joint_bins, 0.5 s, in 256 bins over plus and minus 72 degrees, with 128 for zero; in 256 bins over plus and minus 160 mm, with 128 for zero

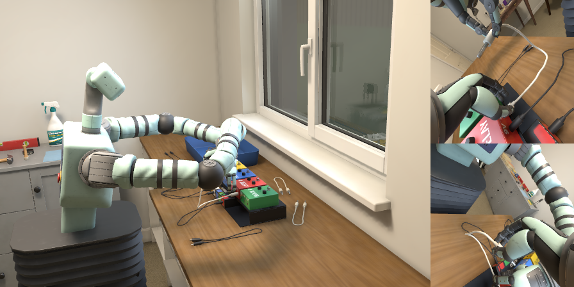R joints 86 39 -54 84 145 -103 -28, 485 -18 198, 0 0 -100, -54 84 0, 7, tips 13 28 104, 20 46 105, 5 49 105. L joints 91 40 -79 70 141 -69 -39, 568 29 106, -3 0 -100, 10 100 0, 19, tips 13 -24 104, 20 -55 106, 5 -56 105. Torso joints 186. Base. Camera 26 -1591 804, 28 92 -29, 95 -30 -5

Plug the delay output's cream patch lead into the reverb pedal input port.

107 135 126 153 80 167 154 0 128 128 128 128 128 128 128 128 128 142 135 116 139 112 154 163 62 128 128 128 128 128 128 128 128 128 128 128 128 128
